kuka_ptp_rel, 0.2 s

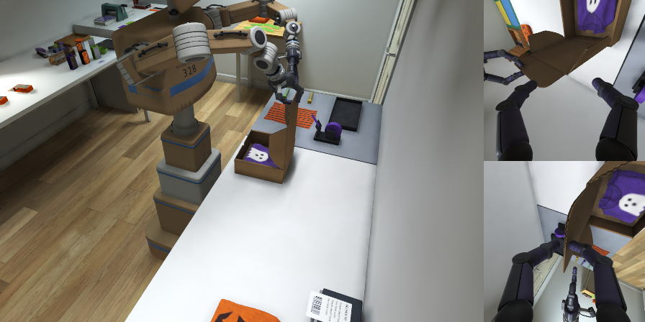R joints 120 15 -115 88 -42 13 -15, 517 -32 359, 36 44 -82, -91 -5 -42, 13, tips 0 -15 146, 0 15 146. L joints 101 55 -98 107 -38 15 65, 472 161 338, 32 -71 -63, 7 68 -73, 90, tips 0 54 146, 0 -53 147. Torso joints 570. Base. Camera 734 -1075 947, -29 71 -64, 93 38 0

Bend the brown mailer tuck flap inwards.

R: PTP_REL {A1 -1.19, A2 -0.09, A3 -0.22, A4 0.54, A5 0.54, A6 -1.49, A7 -0.02}
R: GRIP(7.4)
R: SET_thumb({thumb_x 0.0, thumb_y -4.1, thumb_z 0.7})
R: SET_index({index_x 0.0, index_y 5.2, index_z 1.6})
L: GRIP(90.7)
